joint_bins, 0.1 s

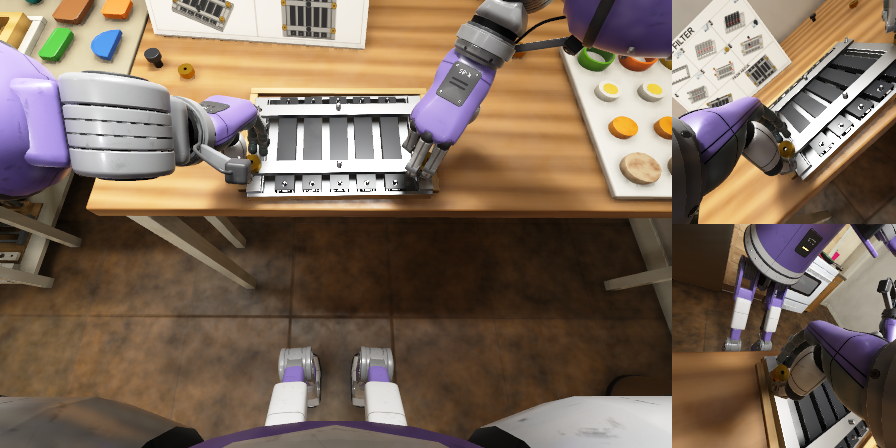R joints 110 47 -103 100 123 -77 -98, 384 -140 51, 0 1 -100, -79 61 0, 33, tips 15 23 124, 24 71 126, 6 71 126, -10 40 66. L joints 104 58 -105 143 32 -73 84, 381 124 49, -1 0 -100, -98 22 0, 33, tips 15 -22 125, 24 -71 126, 7 -71 126, -10 -40 66. Torso joints 455. Base. Head 0 69. Camera 131 0 435, 36 0 -93, 0 -100 0

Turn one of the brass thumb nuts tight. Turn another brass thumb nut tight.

130 117 126 123 124 111 103 89 128 128 128 128 128 128 128 128 128 128 128 128 122 113 135 125 135 95 163 88 128 128 128 128 128 128 128 128 128 128 128 128 128 128 128 128 128 128
